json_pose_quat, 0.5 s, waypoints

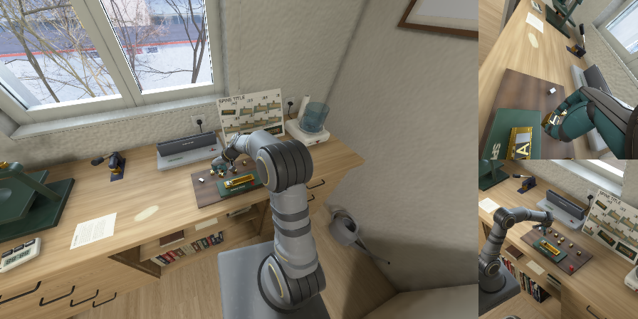R 497 133 93, -5 -8 -100, 49 87 -9, 9, tips 13 23 104, 13 53 105, 5 37 54. Camera 18 143 683, 68 -14 -72, -20 -98 0
{"arm": {"position": [0.497, 0.133, 0.093], "rotation": [0.015, -0.253, -0.966, 0.045], "gripper": 0.009, "thumb": [0.013, 0.023, 0.104], "index": [0.013, 0.053, 0.105], "middle": [0.005, 0.037, 0.054]}}

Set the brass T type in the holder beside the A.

{"arm": {"position": [0.475, 0.074, 0.091], "rotation": [0.064, -0.618, -0.780, 0.077], "gripper": 0.000, "thumb": [0.014, 0.033, 0.101], "index": [0.014, 0.043, 0.102]}}
